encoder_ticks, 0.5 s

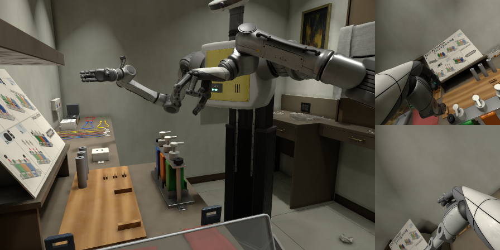R joints -28 45 55 113 -79 43 -123, 411 -561 375, 76 65 -3, 65 -76 -9, 104, tips 9 -10 133, 25 112 135, 7 113 135, -11 113 131. L joints 50 61 -32 144 -139 77 -120, 500 106 274, 40 -20 -89, -82 35 -45, 44, tips 14 -21 134, 26 -81 136, 6 -81 136, -11 -44 71. Torso joints 723. Base. Camera 1033 572 361, -74 -65 -20, -66 75 -1
1732,2560,2672,3335,1147,2540,649,104,9,-10,133,25,112,135,7,113,135,-11,113,131,2618,2743,1686,3684,461,2928,684,44,14,-21,134,26,-81,136,6,-81,136,-11,-44,71,723,0,0,2048

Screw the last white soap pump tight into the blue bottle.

1733,2561,2670,3334,1146,2539,649,104,9,-10,133,25,112,135,7,113,135,-11,113,131,2454,2904,1806,3657,499,2627,586,44,14,-20,134,26,-81,136,6,-81,136,-11,-44,70,723,0,0,2048
